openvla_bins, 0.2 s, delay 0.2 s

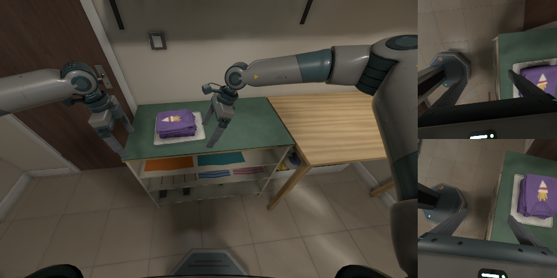R -6 -25 647, -37 66 65, -17 -74 66, 123. L -318 9 602, 8 65 75, -17 -73 66, 123. Base. Head 0 48. Camera 667, 0 -67 -75

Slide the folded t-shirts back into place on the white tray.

done
